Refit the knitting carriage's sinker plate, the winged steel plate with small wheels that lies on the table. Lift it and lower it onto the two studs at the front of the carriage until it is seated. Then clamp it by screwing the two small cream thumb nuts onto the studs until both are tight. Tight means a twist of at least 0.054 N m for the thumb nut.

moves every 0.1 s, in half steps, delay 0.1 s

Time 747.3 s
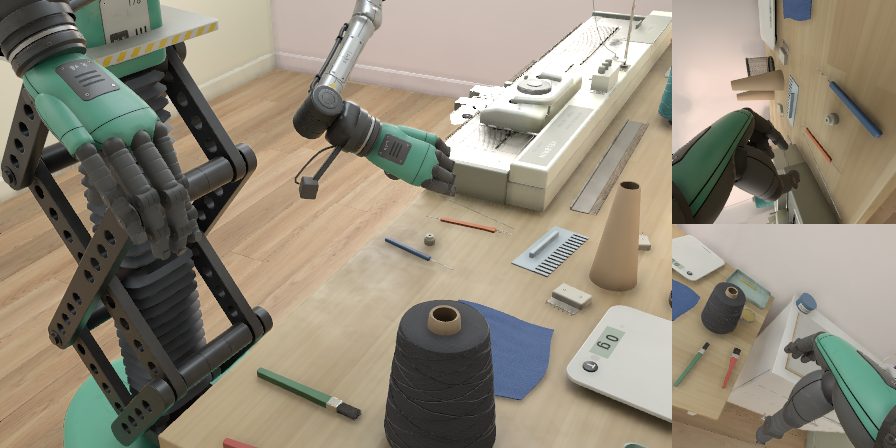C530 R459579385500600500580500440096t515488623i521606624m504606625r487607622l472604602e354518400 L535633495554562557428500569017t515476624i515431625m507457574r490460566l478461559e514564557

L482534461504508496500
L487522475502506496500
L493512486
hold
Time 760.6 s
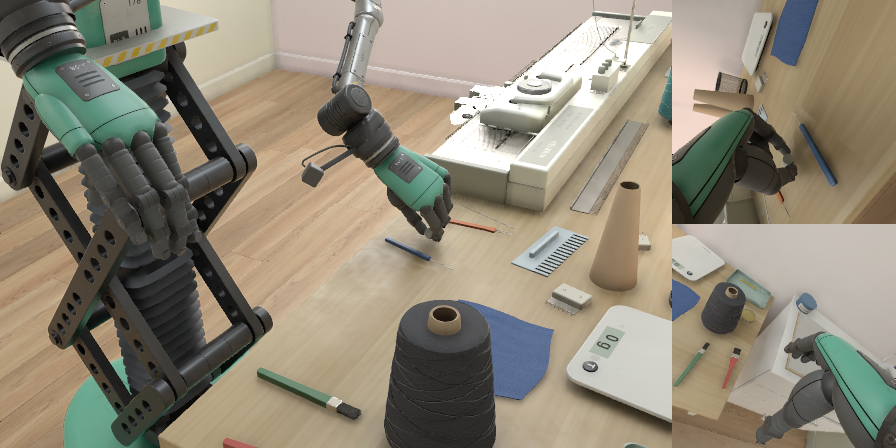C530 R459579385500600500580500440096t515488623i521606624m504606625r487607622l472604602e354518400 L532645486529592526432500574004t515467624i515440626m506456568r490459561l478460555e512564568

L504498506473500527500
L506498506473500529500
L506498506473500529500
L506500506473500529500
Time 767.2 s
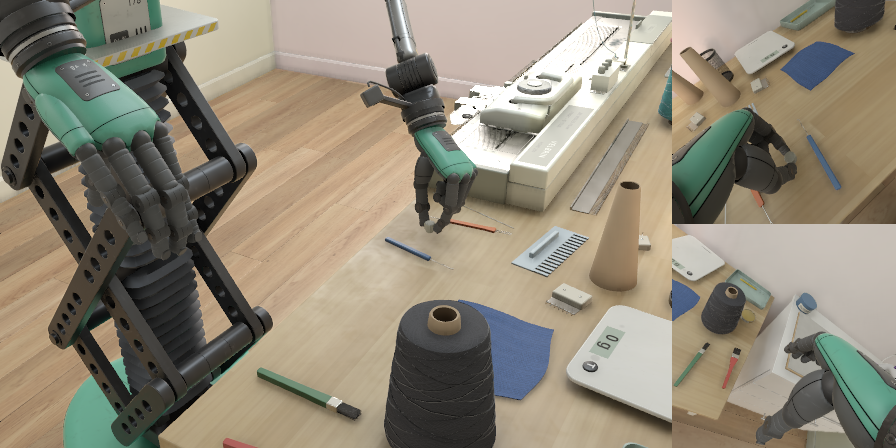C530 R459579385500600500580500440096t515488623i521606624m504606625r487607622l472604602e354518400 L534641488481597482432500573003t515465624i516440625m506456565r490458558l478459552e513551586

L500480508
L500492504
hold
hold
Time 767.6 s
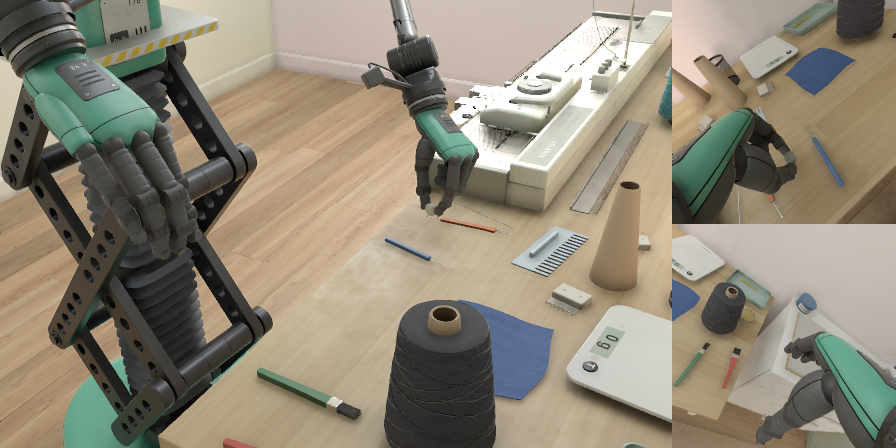C530 R459579385500600500580500440096t515488623i521606624m504606625r487607622l472604602e354518400 L534636489481597482432500573003t515465624i516440625m506456565r490458558l478459552e514547588

L500498502
L502492510500494500500
L505484520500488500500
L510474536500480500500
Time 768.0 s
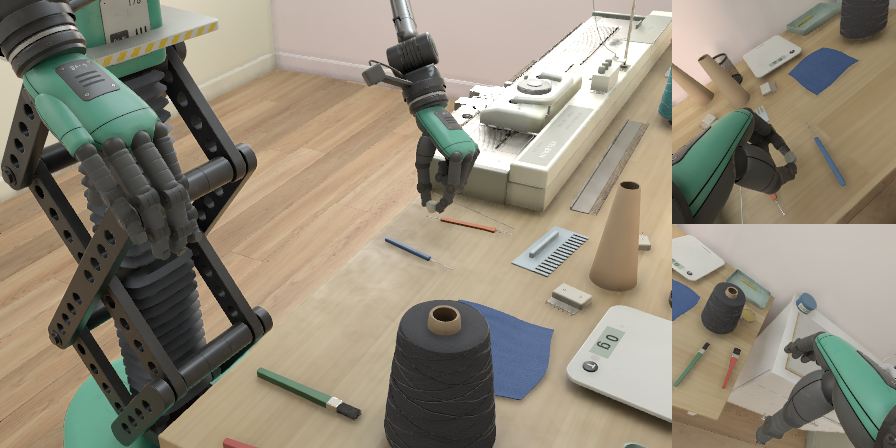C530 R459579385500600500580500440096t515488623i521606624m504606625r487607622l472604602e354518400 L534635491482597482430500571003t515465624i516440625m506456565r490458558l478459552e513547589

L514466549500474500500
L517464561500468500500
L517466567500466500500
L518472571500464500500
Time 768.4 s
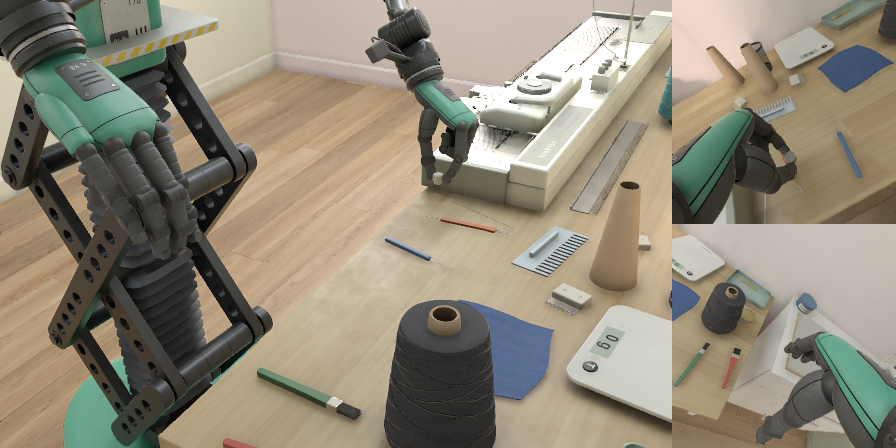C530 R459579385500600500580500440096t515488623i521606624m504606625r487607622l472604602e354518400 L538627502486597478417500555003t515465624i516440625m506456565r490458558l478459552e510540597

L516480573500464500500
L516488577500464500500
L516494581500464500500
L516500583500464502500
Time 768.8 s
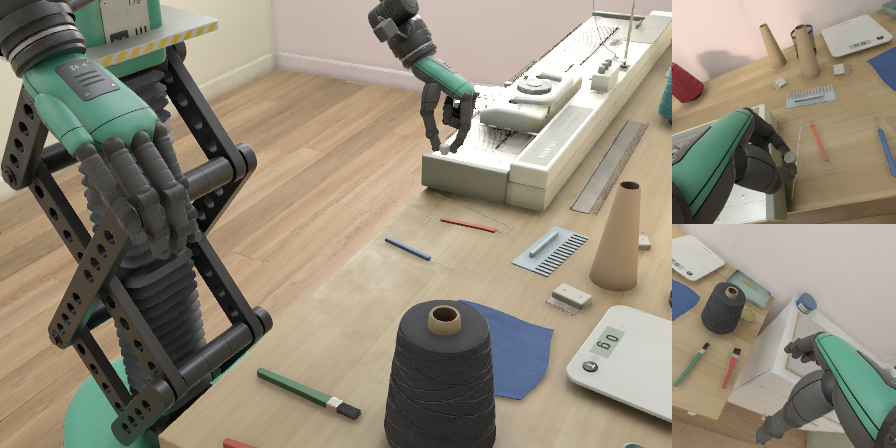C530 R459579385500600500580500440096t515488623i521606624m504606625r487607622l472604602e354518400 L541623518493597475405501531003t515465624i516440625m506456565r490458558l478459552e508528604

L514502583500464502500
L514500583500464500500
L516500583500464500500
L516502583502464500500
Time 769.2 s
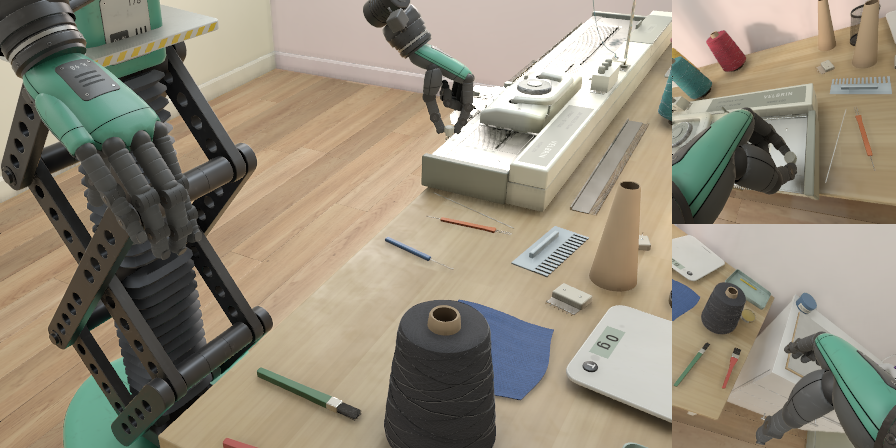C530 R459579385500600500580500440096t515488623i521606624m504606625r487607622l472604602e354518400 L545623537499596474400500504003t515465624i516440625m506456565r490458558l478459552e506517607

L514500581502464500500
L516500577500464500500
L516502571500464500500
L515502561502464500500
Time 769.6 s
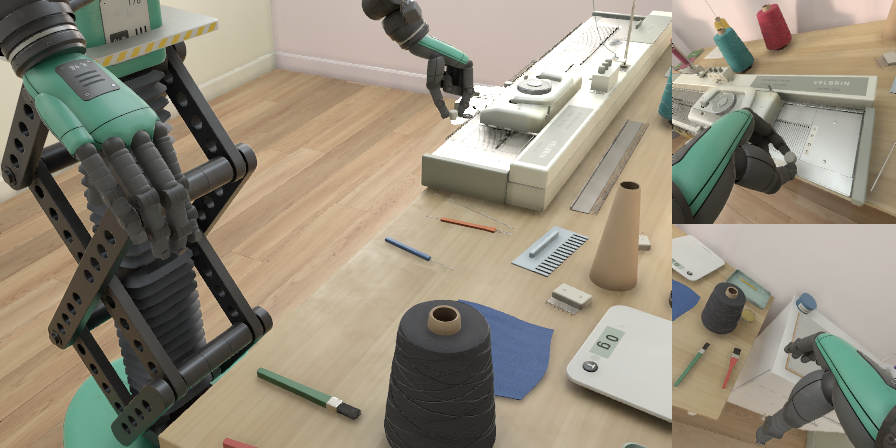C530 R459579385500600500580500440096t515488623i521606624m504606625r487607622l472604602e354518400 L549624554506596474403500477003t515465624i516440625m506456565r490458558l478459552e505510607

L515502551502464502500
L514502543500466502500
L514502541500466500500
L514502537502464500500
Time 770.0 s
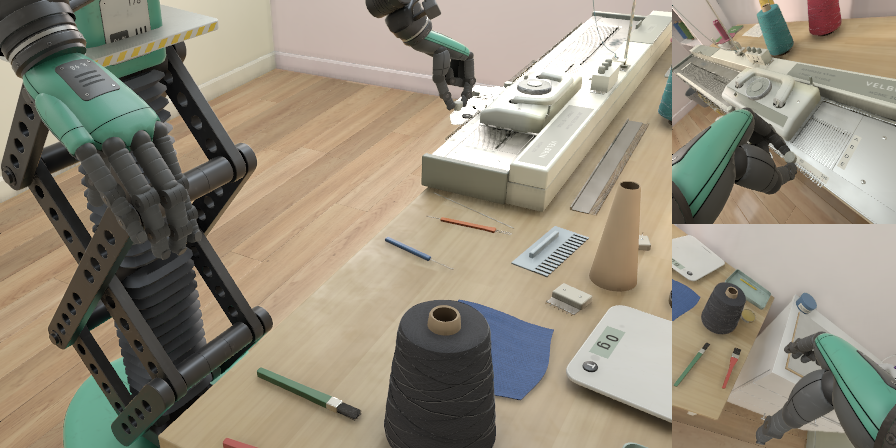C530 R459579385500600500580500440096t515488623i521606624m504606625r487607622l472604602e354518400 L552624565512597477412500452003t515465624i516440625m506456565r490458558l478459552e504509608

L514504533502464500500
L516504531500464500500
L516502531500464500500
L515502529500464500500
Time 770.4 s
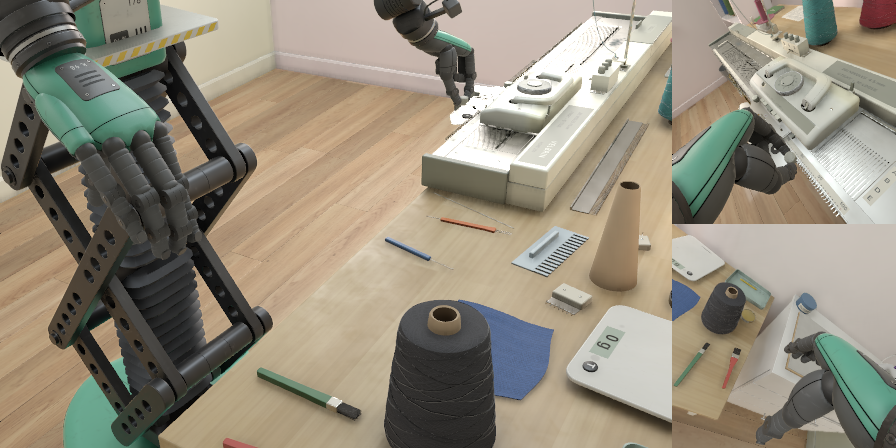C530 R459579385500600500580500440096t515488623i521606624m504606625r487607622l472604602e354518400 L556625574519597482431500427003t515465624i516440625m506456565r490458558l478459552e505511607

L513504527500466500500
L513504529502466500500
L515504529502466500500
L520506533500468500500
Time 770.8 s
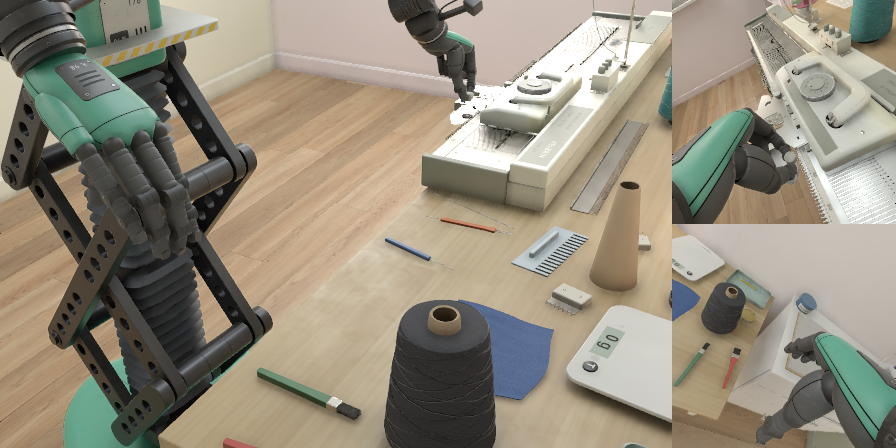C530 R459579385500600500580500440096t515488623i521606624m504606625r487607622l472604602e354518400 L559626580523597487450500414003t515465624i516440625m506456565r490458558l478459552e505514607

L520510535500474500500
L518512531500484502500
L515510525500492500500
L509506516
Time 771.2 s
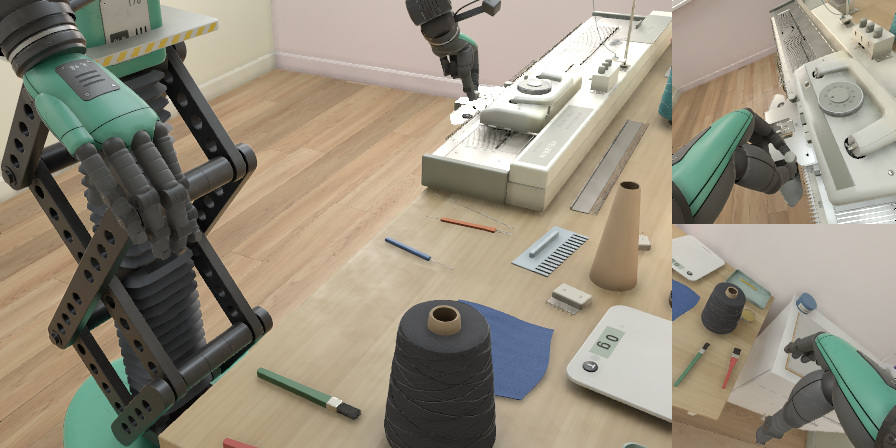C530 R459579385500600500580500440096t515488623i521606624m504606625r487607622l472604602e354518400 L563628587524597491465500406003t515465624i516440625m506456565r490458558l478459552e506517607

hold
hold
hold
L506500496
L512502491
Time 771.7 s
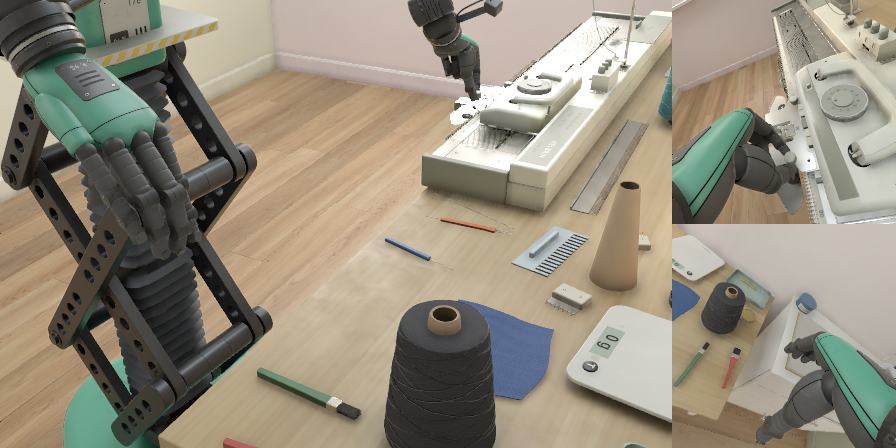C530 R459579385500600500580500440096t515488623i521606624m504606625r487607622l472604602e354518400 L564628588525597491465500406003t515465624i516440625m506456565r490458558l478459552e506518607

L513502489
L513502489
L514502491
L512502491
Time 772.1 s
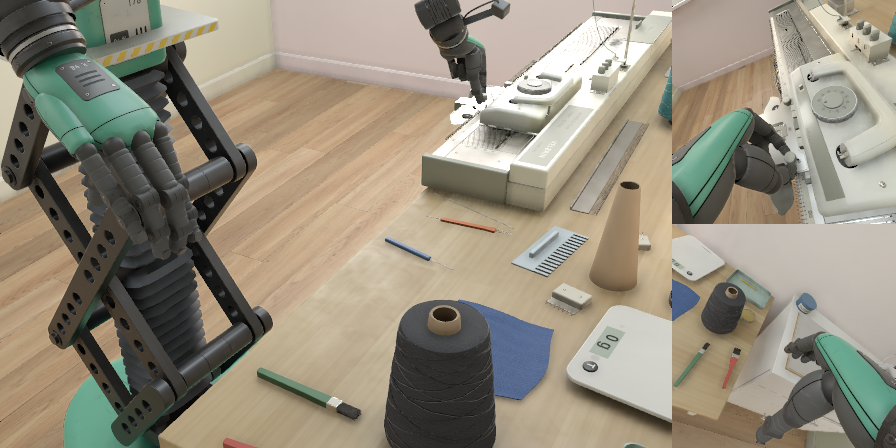C530 R459579385500600500580500440096t515488623i521606624m504606625r487607622l472604602e354518400 L567629586524597491465500406003t515465624i516440625m506456565r490458558l478459552e507521606

L508502496
L504502498
L500502498
hold
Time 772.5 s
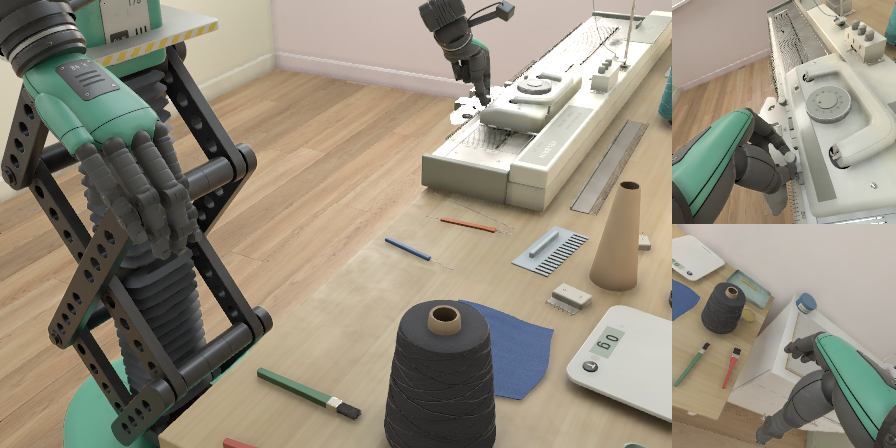C530 R459579385500600500580500440096t515488623i521606624m504606625r487607622l472604602e354518400 L568630585525596491465500406003t515465624i516440625m506456565r490458558l478459552e507522606

L496500500
L496500502
L500500504
hold
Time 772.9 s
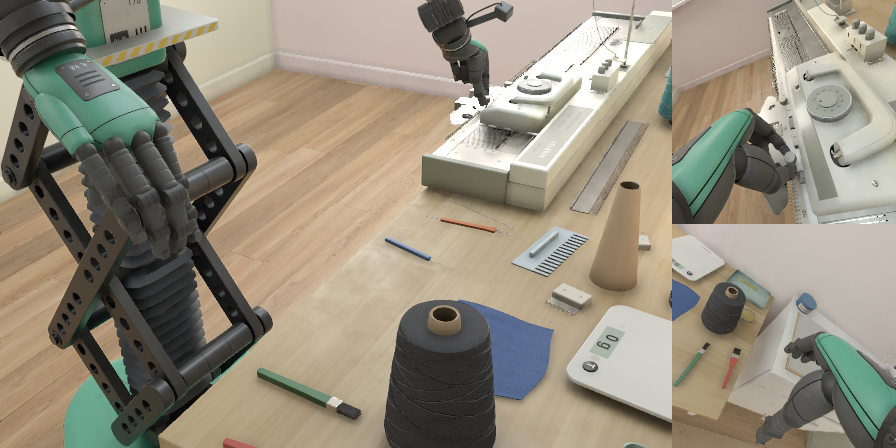C530 R459579385500600500580500440096t515488623i521606624m504606625r487607622l472604602e354518400 L568630585525596491465500406003t515465624i516440625m506456565r490458558l478459552e507522606

L502500500
L502500498
L502500498
L500500498
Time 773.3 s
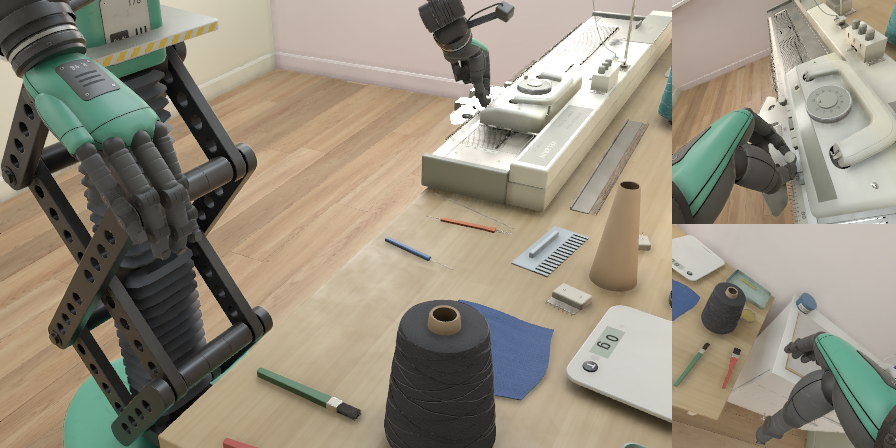C530 R459579385500600500580500440096t515488623i521606624m504606625r487607622l472604602e354518400 L568630585525597491465500406003t515465624i516440625m506456565r490458558l478459552e507522606

L498500498
L496500500
hold
L500500502
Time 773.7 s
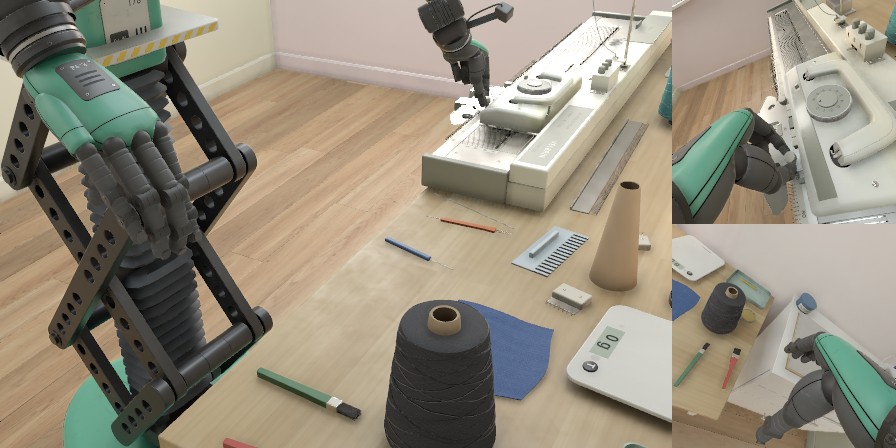C530 R459579385500600500580500440096t515488623i521606624m504606625r487607622l472604602e354518400 L568630585525596491465500406003t515465624i516439625m506456565r490458558l478459552e507522606

hold
L502502500
hold
L500502500
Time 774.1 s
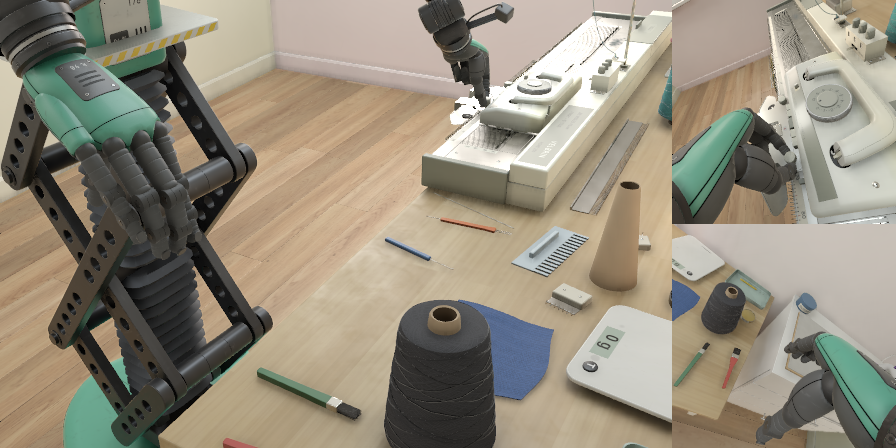C530 R459579385500600500580500440096t515488623i521606624m504606625r487607622l472604602e354518400 L568631585524597491465500406003t515465624i516439625m506456565r490458558l478459552e507523606

hold
hold
L500498500
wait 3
L500502500
L500504500
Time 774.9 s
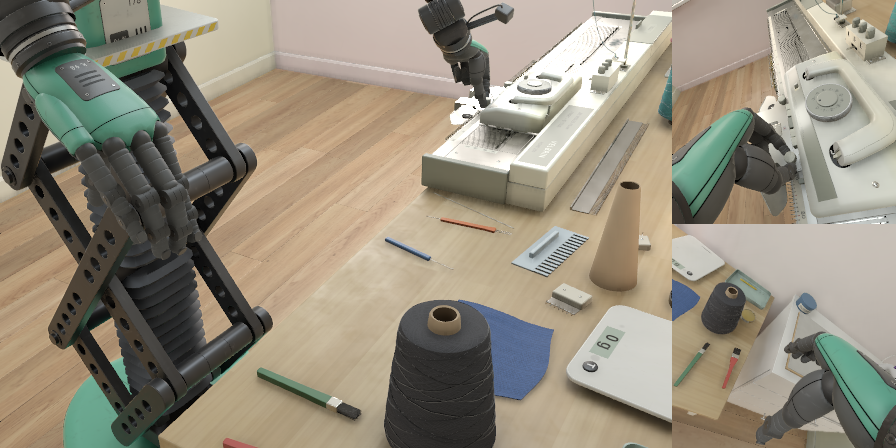C530 R459579385500600500580500440096t515488623i521606624m504606625r487607622l472604602e354518400 L568631585525596491465500406003t515465624i516439625m506456565r490458558l478459552e507523606

L500506500
L500504500t501495499i501504499
Lt500499500i500502500
Lt500501500i500499500
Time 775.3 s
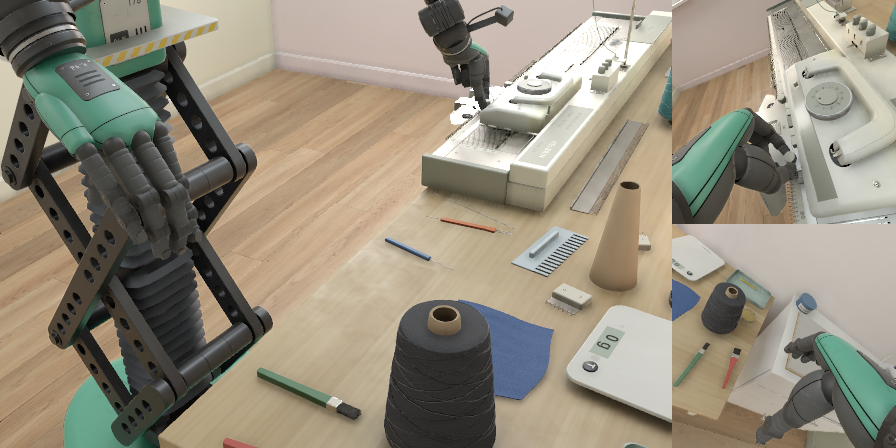C530 R459579385500600500580500440096t515488623i521606624m504606625r487607622l472604602e354518400 L568632585525596491465500406004t515466624i515438625m506456565r490458558l478459552e507524605

Lt500502500
Lt500502500i500498500
Li500499500
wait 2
L488498507t501503500i500498500
L479496511500502500500
L480496509500508500500t500504500m500500502r500500502l500500502
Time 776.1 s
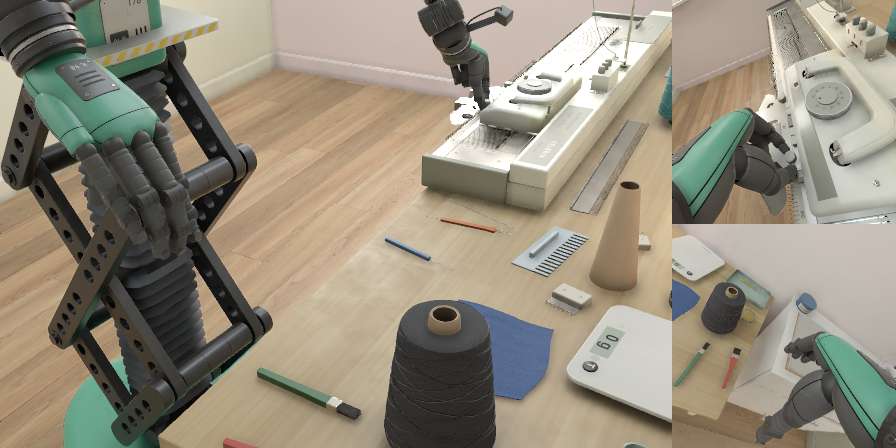C530 R459579385500600500580500440096t515488623i521606624m504606625r487607622l472604602e354518400 L567632586525596491465500406008t515469624i516436625m506456565r490458558l478459552e507522606

L488498501500514500500m500502504r500502503l501502503
L492498496500516500500i500499500m500503505r500503504l501503503
L494500496500516500500t500501500m500502504r500502504l501502503
L492500496500516500500m500500502r500500502l500500502
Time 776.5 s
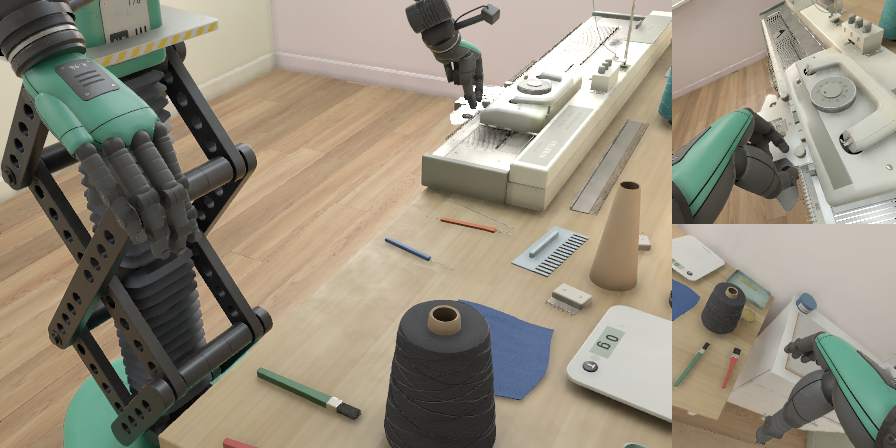C530 R459579385500600500580500440096t515488623i521606624m504606625r487607622l472604602e354518400 L564631586524596489457500410011t515472624i516434625m506458569r490460561l479461555e506519606

L492500496500516502500m500500502r500500502l501500502
L494498496500514500500r500500502
L496498494500510500500m500499502r500500502l500500502
L497500484
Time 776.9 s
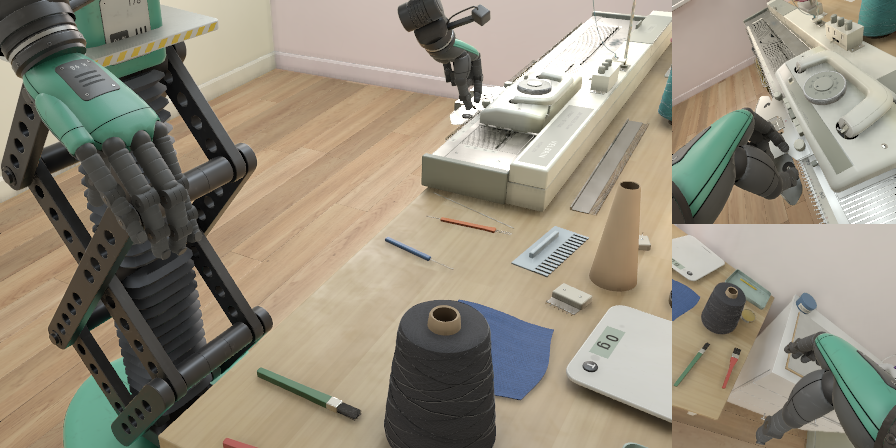C530 R459579385500600500580500440096t515488623i521606624m504606625r487607622l472604602e354518400 L562631585522597486446500416011t515472624i516434625m506459571r490460564l479462558e506517607

L499500474500502500500r500499501l500499501
L503500480i499500500m500499501
L510500496m500499501r500500501
L510498509m500499501
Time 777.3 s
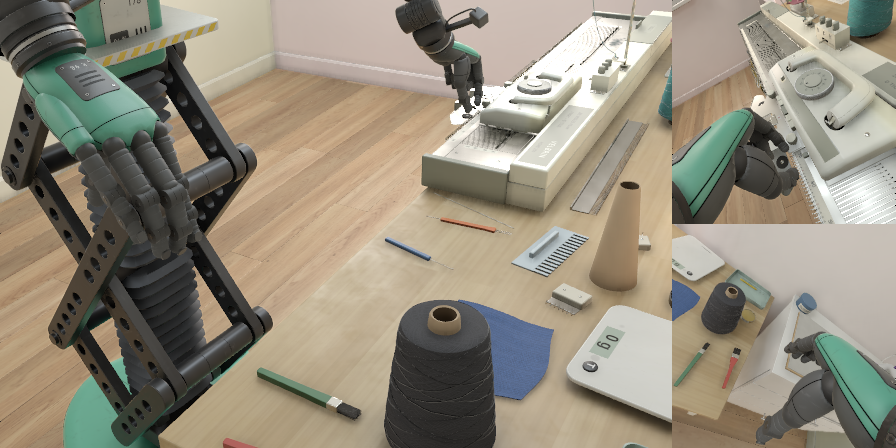C530 R459579385500600500580500440096t515488623i521606624m504606625r487607622l472604602e354518400 L563631581521597486445500417012t515472624i515433625m506457573r490460566l479461559e506519607

L511498515m500499501
L513498515
L517500513i500496501
L518500509i500495501
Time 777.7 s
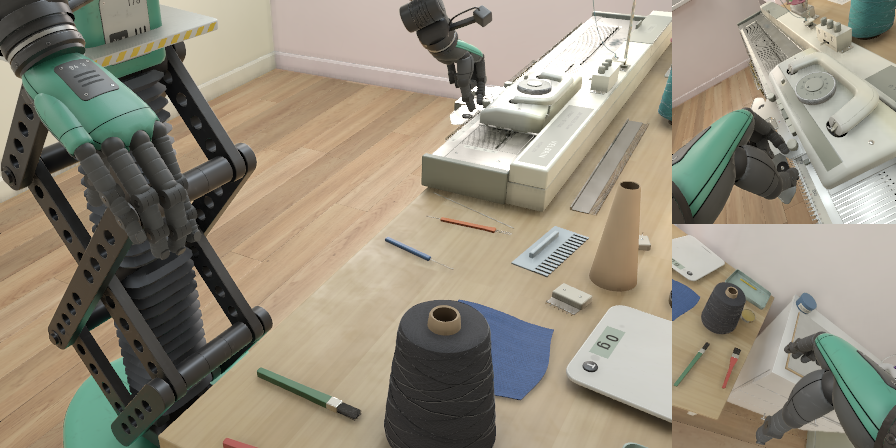C530 R459579385500600500580500440096t515488623i521606624m504606625r487607622l472604602e354518400 L564631583521597486445500417011t515472624i515436625m507456574r490460566l479461559e506518607

L516500505
L508500510
L497500514
L480498507i500501500
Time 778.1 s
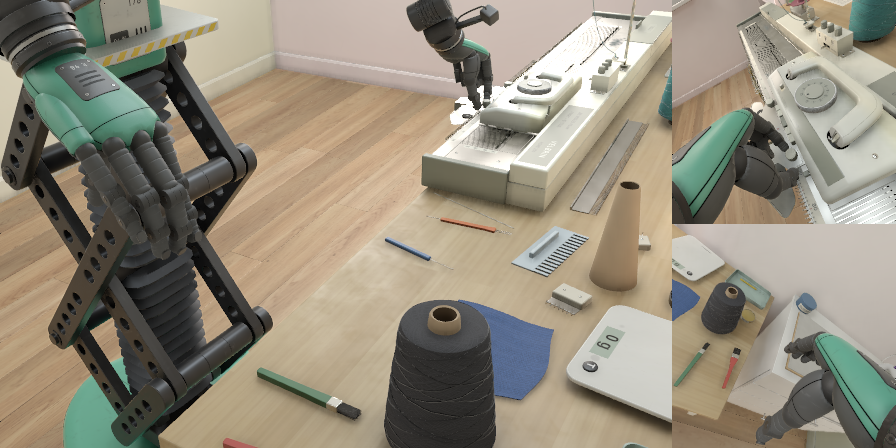C530 R459579385500600500580500440096t515488623i521606624m504606625r487607622l472604602e354518400 L567631585521597486445500417013t515472624i515432626m506456574r490460566l479461559e506518607

L470498491
L475500477
L488500469i500501500
L503500476
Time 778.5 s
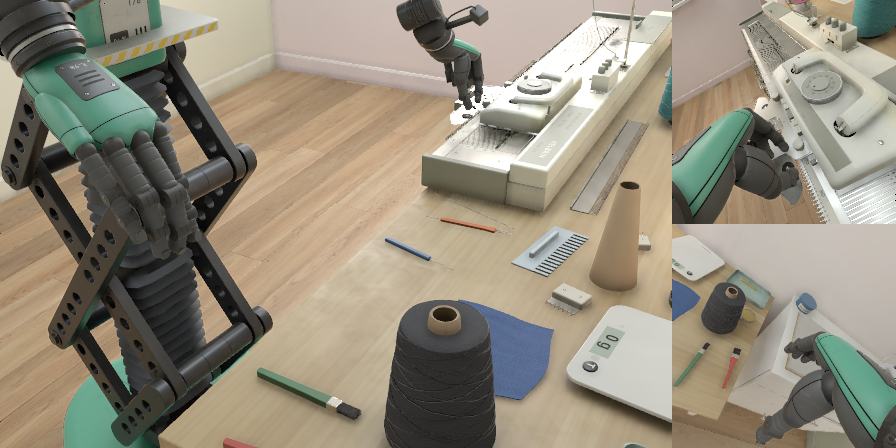C530 R459579385500600500580500440096t515488623i521606624m504606625r487607622l472604602e354518400 L562631583521597486445500417013t515472624i515433626m506456574r490460566l479461559e506518607

L510500494
L510500509
L511498515
L515498515i499497500
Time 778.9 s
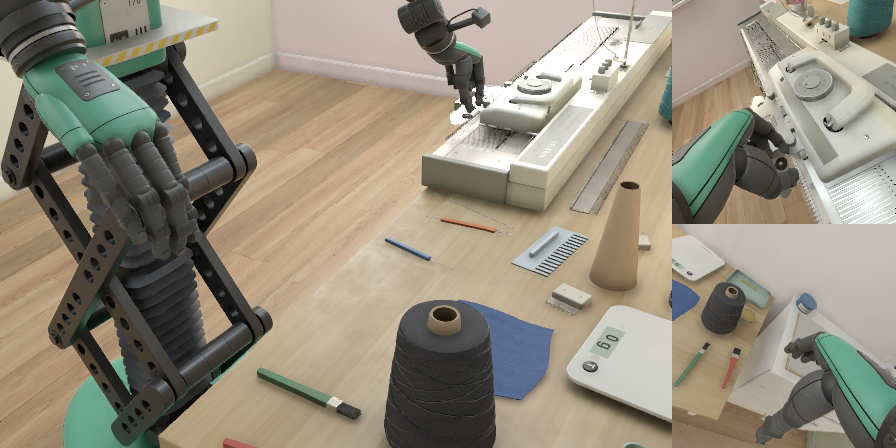C530 R459579385500600500580500440096t515488623i521606624m504606625r487607622l472604602e354518400 L563631582521597486445500417011t515472624i515436625m506456574r490460566l479461559e506519607

L517500513i499496500
L520498509
L518498505i499496501
L508500510i500497501
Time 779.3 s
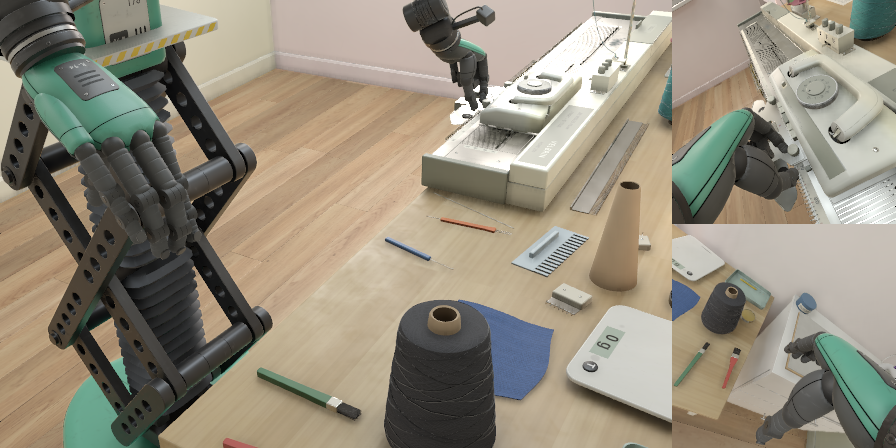C530 R459579385500600500580500440096t515488623i521606624m504606625r487607622l472604602e354518400 L566631585521597486445500417012t515472624i515434625m507456574r490460566l479461559e506518607

L497500514i500499500
L480500507i500501500
L468500492i500502500
L475500477
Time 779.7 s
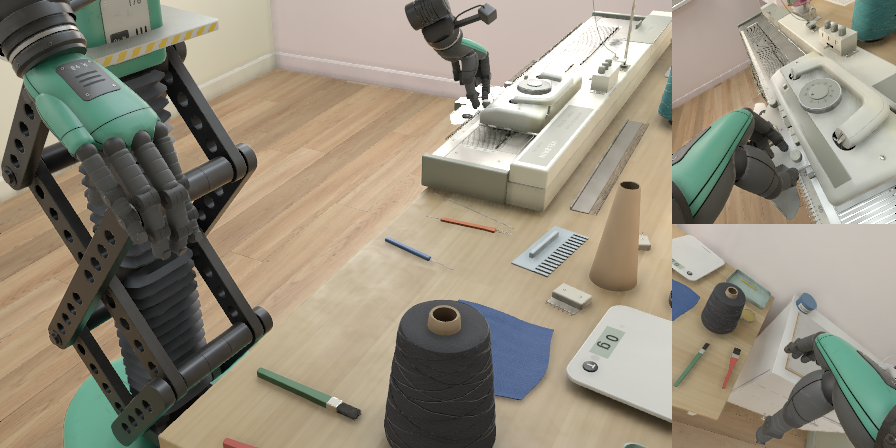C530 R459579385500600500580500440096t515488623i521606624m504606625r487607622l472604602e354518400 L566631586521597486445500417013t515472624i515432626m507456574r490460566l479461559e506517607

L488498469
L501500478
L510500496
L512500507
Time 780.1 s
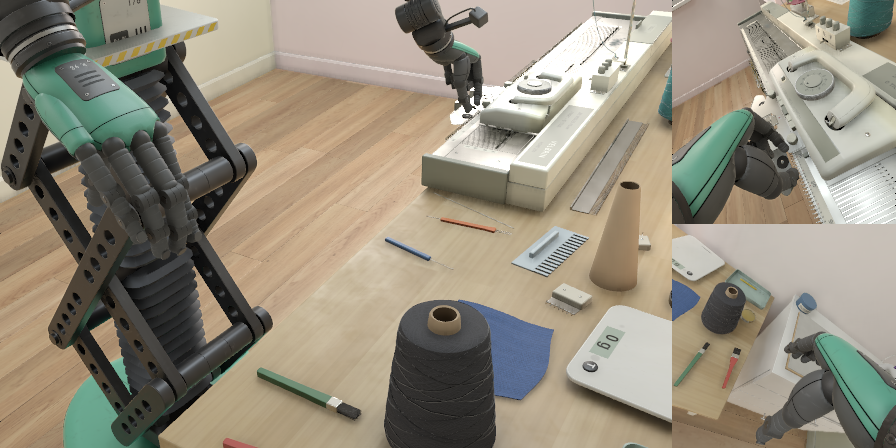C530 R459579385500600500580500440096t515488623i521606624m504606625r487607622l472604602e354518400 L562631581521597486445500417013t515473624i515433626m507456574r490460566l479461559e506518607

L511498513
L513498515i500497500
L517498513
L520500509i500495500
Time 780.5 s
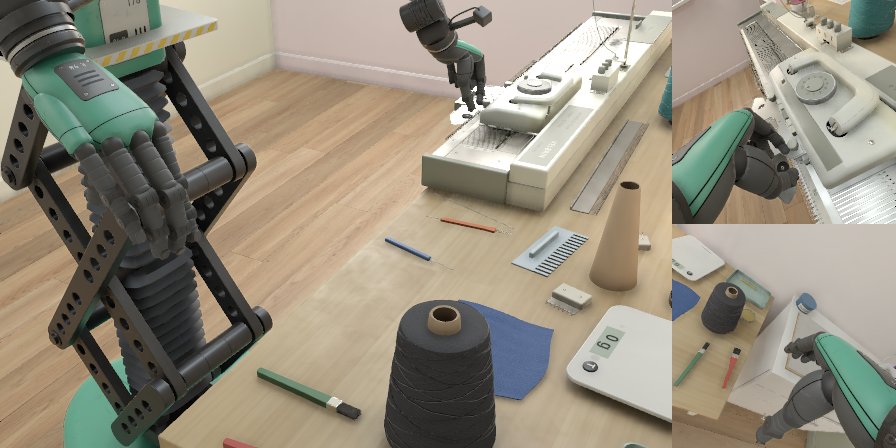C530 R459579385500600500580500440096t515488623i521606624m504606625r487607622l472604602e354518400 L564631584521597486445500417011t515473624i515437625m507456574r490460566l479461559e506518607

L518498505i500495501
L508498510
L497498514i500499500
L480500505i500502500
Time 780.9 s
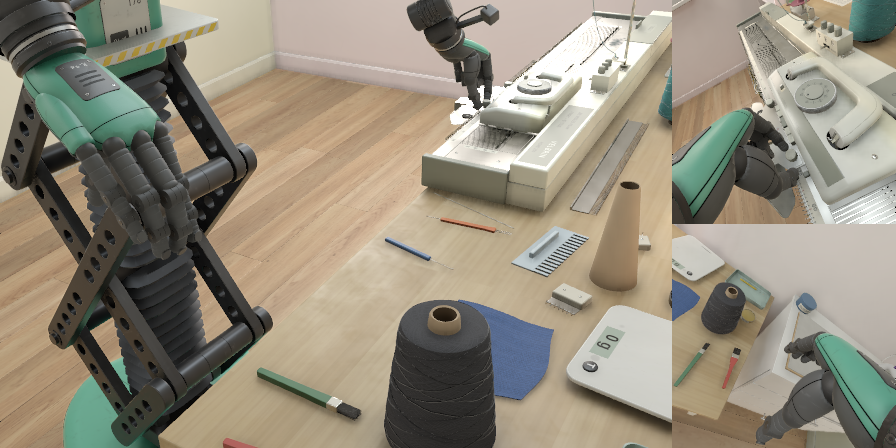C530 R459579385500600500580500440096t515488623i521606624m504606625r487607622l472604602e354518400 L567631586521597486445500417014t515472624i515431626m507456574r490460566l479461559e506518607

L470500491
L475500477
L488500469
L501500478
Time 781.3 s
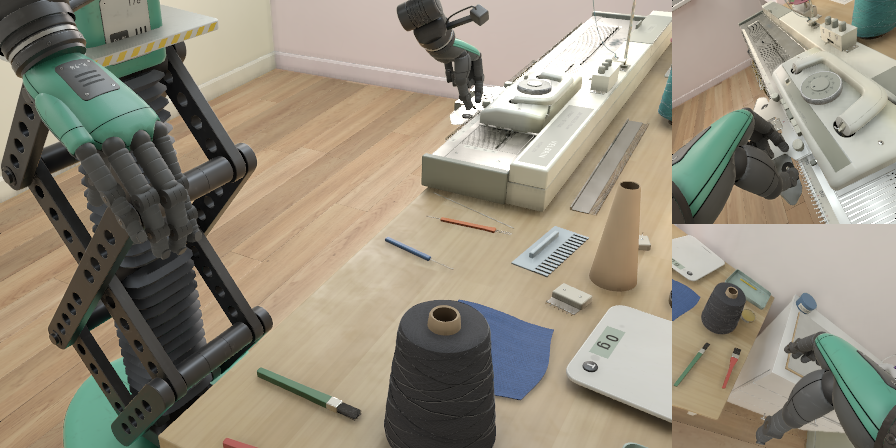C530 R459579385500600500580500440096t515488623i521606624m504606625r487607622l472604602e354518400 L563631584522597486445500417013t515473624i515433626m507456574r490460566l479461559e506517607

L510500496
L512500509
L511498513
L515498515
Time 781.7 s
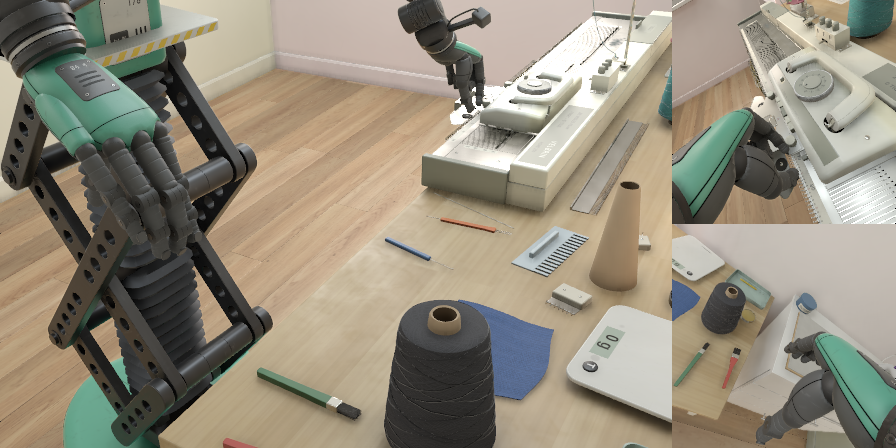C530 R459579385500600500580500440096t515488623i521606624m504606625r487607622l472604602e354518400 L563631582521597486445500417011t515473624i515436625m507456574r490460566l479461559e506519607

L519498513i499496500
L520500507i499495500
L518500503
L508498510
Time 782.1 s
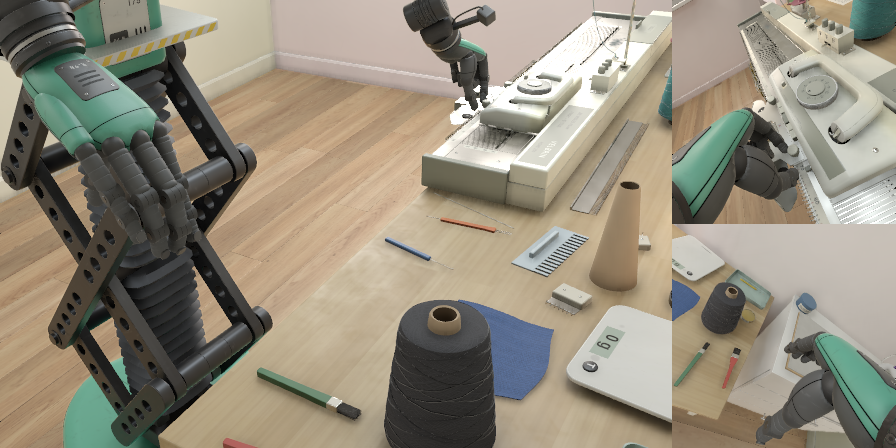C530 R459579385500600500580500440096t515488623i521606624m504606625r487607622l472604602e354518400 L567631585521597486445500417013t515472624i515433625m507456574r490460566l479461559e506519607

L495498514i500500501
L480498507i500501500
L470500491
L475500477
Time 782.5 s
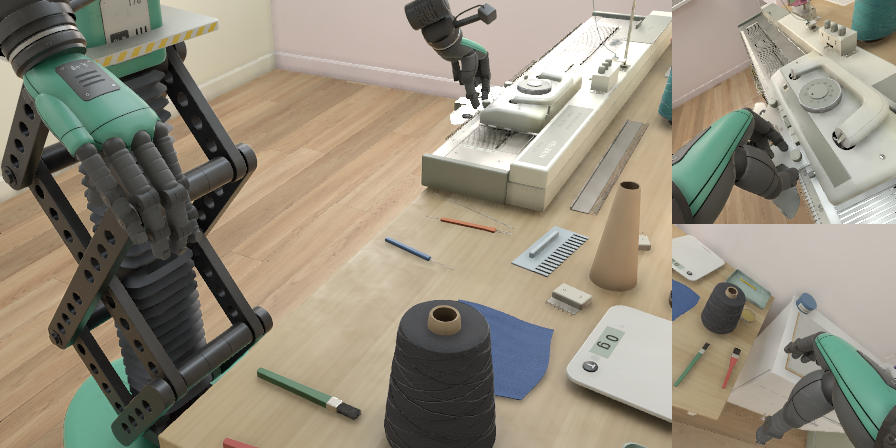C530 R459579385500600500580500440096t515488623i521606624m504606625r487607622l472604602e354518400 L566631586521597486445500417013t515472624i515432626m507456574r490460566l479461559e506517607

L486500469i500501500
L501500478
L510500496
L512500509
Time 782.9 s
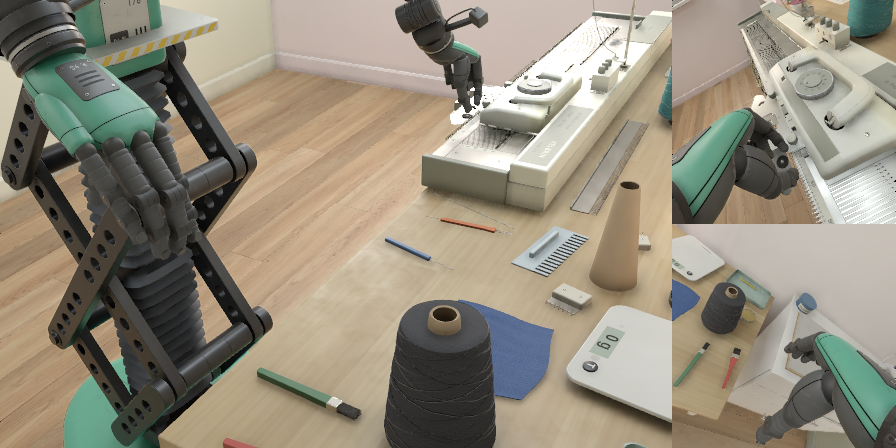C530 R459579385500600500580500440096t515488623i521606624m504606625r487607622l472604602e354518400 L562631581521597486445500417013t515472624i515433625m507456574r490460566l479461559e506518607

L511500513
L509498512i500497501
hold
Li500495501
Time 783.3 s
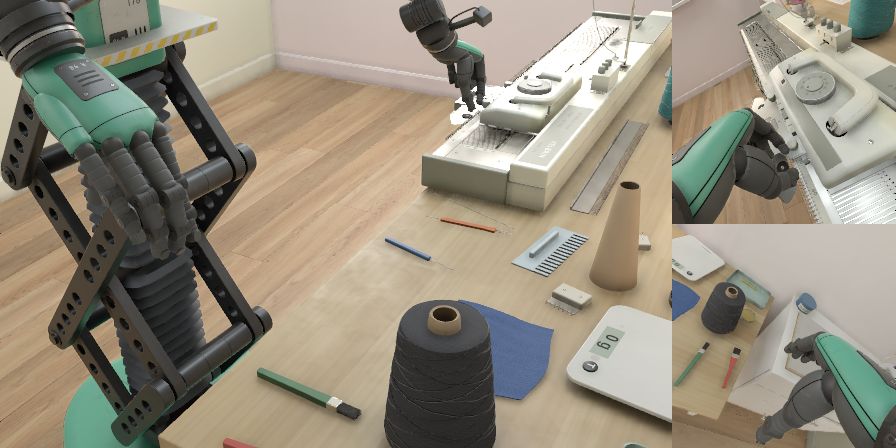C530 R459579385500600500580500440096t515488623i521606624m504606625r487607622l472604602e354518400 L564631583521597486445500417011t515473624i515436625m507456574r490460566l479461559e506518607

L502500500
Li500496501
hold
Li500497500
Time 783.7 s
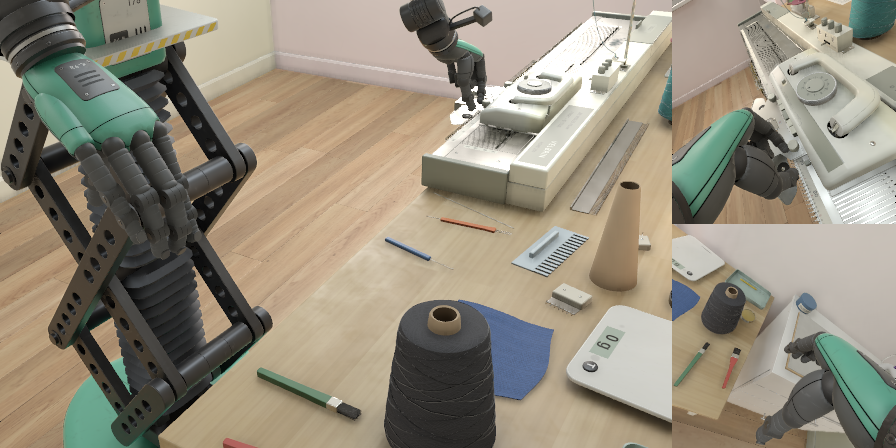C530 R459579385500600500580500440096t515488623i521606624m504606625r487607622l472604602e354518400 L564631583521597486445500417012t515472624i515434625m507456574r490460566l479461559e506518607

L508500504
L514500507
L516500507
L516500503
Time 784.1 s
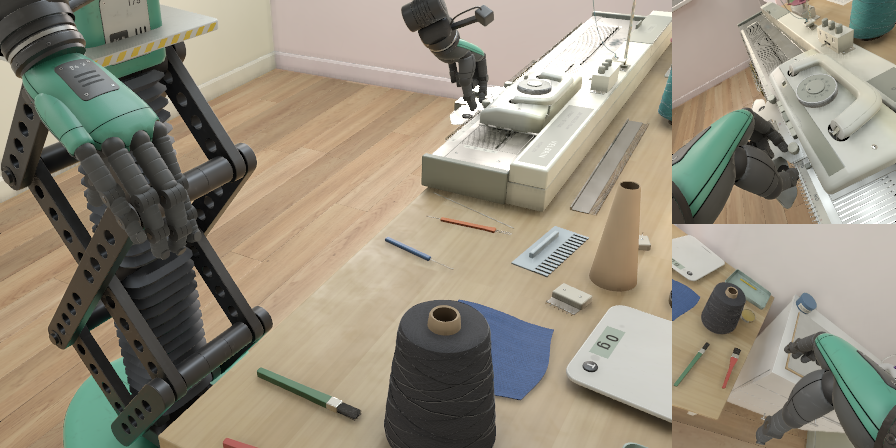C530 R459579385500600500580500440096t515488623i521606624m504606625r487607622l472604602e354518400 L565631584521597486445500416013t515472624i515433625m507456574r490460566l479461559e506518607

L508500508i499500500
L499498514i500502500
L482498509i500502500
L470500497
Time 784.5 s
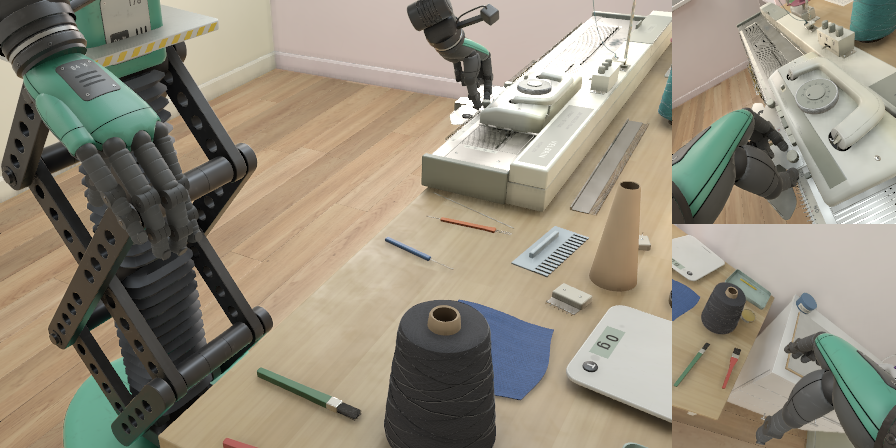C530 R459579385500600500580500440096t515488623i521606624m504606625r487607622l472604602e354518400 L567631586521597486445500417014t515472624i515432625m507456574r490460566l479461559e506518607

L476500495
L490500496
hold
hold
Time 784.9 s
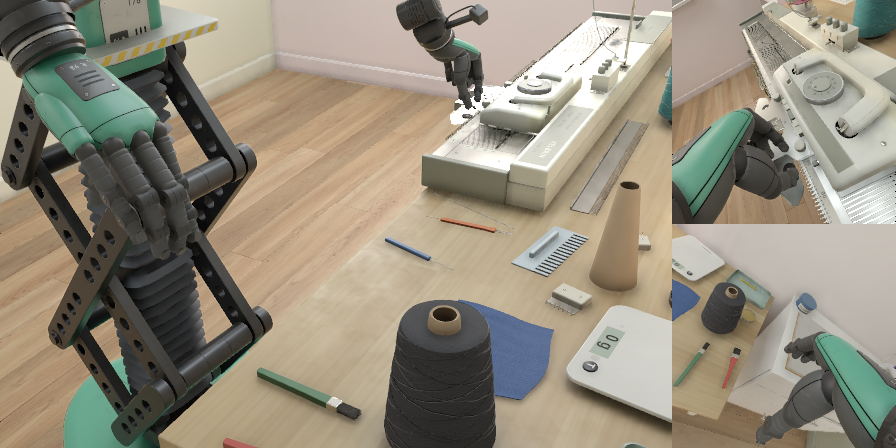C530 R459579385500600500580500440096t515488623i521606624m504606625r487607622l472604602e354518400 L563631586522597486445500417013t515473624i515433625m507456574r490460566l479461559e506516607

L497500482
L494500468
L501500476
L510500494
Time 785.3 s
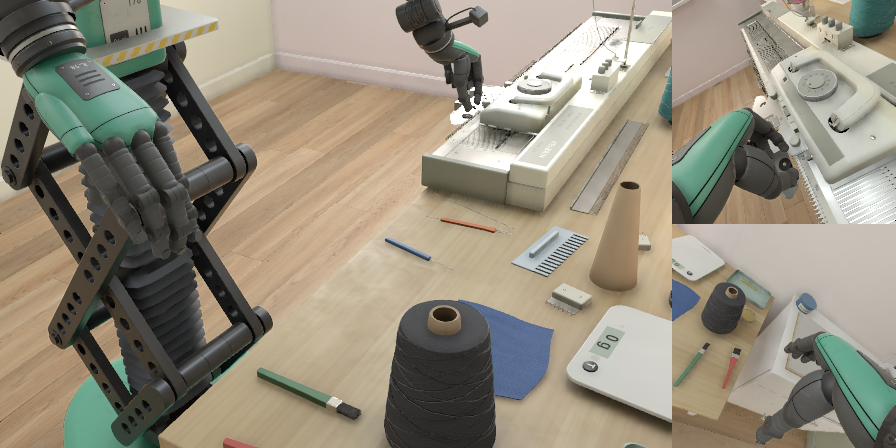C530 R459579385500600500580500440096t515488623i521606624m504606625r487607622l472604602e354518400 L562631582521597486445500417013t515473624i515433625m507456574r490460566l479461559e506518607

L512498507
L513498515
L515498517
L517498513i499496501
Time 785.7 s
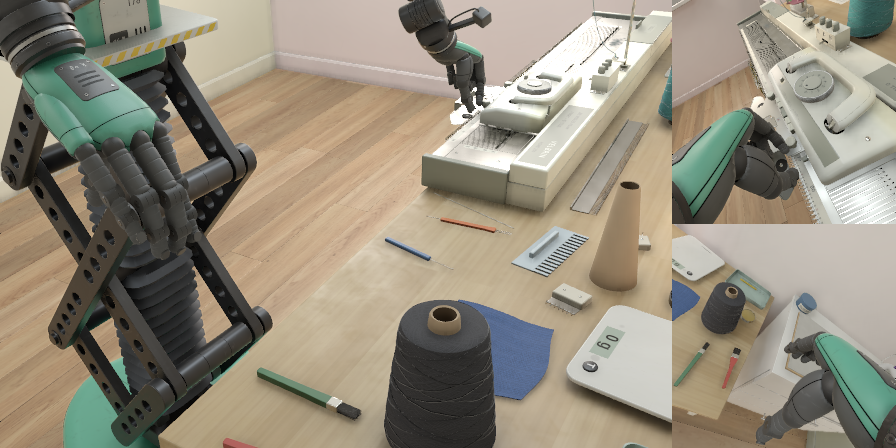C530 R459579385500600500580500440096t515488623i521606624m504606625r487607622l472604602e354518400 L564631583521597486445500417011t515473624i515437625m507456574r490460566l479461559e506518607

L520500507i499495501
L518500503i500496501
L508498508i500497500
L497498514i500499500
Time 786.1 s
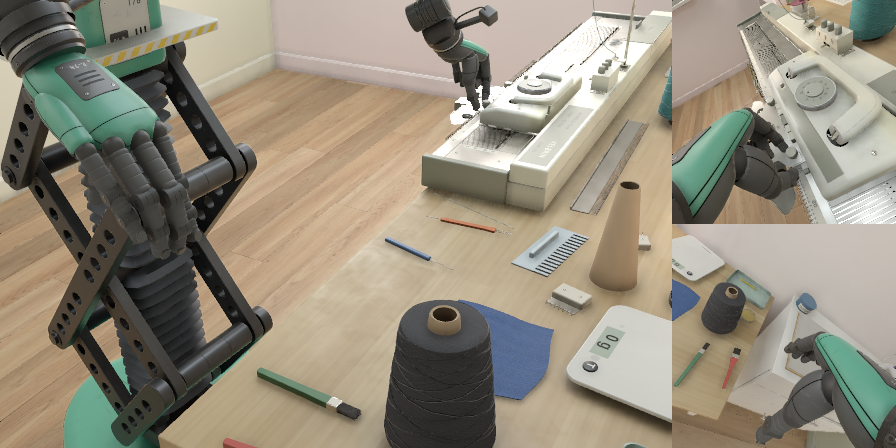C530 R459579385500600500580500440096t515488623i521606624m504606625r487607622l472604602e354518400 L567631585521597486445500416013t515472624i515433626m507456574r490460566l479461559e506519607

L480500507i500501500
L470500495i500502500
L478500495
hold
